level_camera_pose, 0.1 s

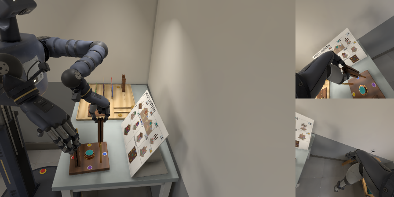R -211 400 417, 0 100 0, 96 0 -27, 96, tips 15 -12 123, 21 106 124, 4 106 125, -13 107 122, -28 104 102. L -149 528 687, 0 100 0, -96 0 -27, 9, tips 15 -29 124, 15 -62 125, 7 -45 63, -10 -42 56, -22 -42 51. Base. Camera 817, 6 50 86, 99 -11 0
R447600354500600500596500473096t500500500i500500500m500500500r500500500l500500500 L463632422500600500404500473009t500500500i500500500m500500500r500500500l500500500 B500500500

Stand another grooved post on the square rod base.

L463633422501600501404501473000t501487497i502513496m500501500r500500501
